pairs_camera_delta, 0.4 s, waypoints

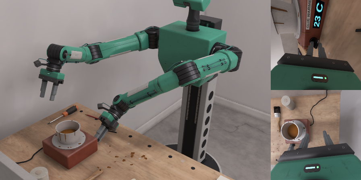R -406 30 1501, -24 97 8, -86 -25 44, 50. L -179 229 1543, -54 78 -32, 33 55 77, 17. Camera 1854, 2 -88 -47

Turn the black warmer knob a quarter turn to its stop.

R: position x=-1 y=+0 z=+0 rotation rx=+0.1 ry=+0.0 rz=+0.0 | L: position x=+4 y=-6 z=+8 rotation rx=+1.0 ry=+0.5 rz=-0.3 grip=+15
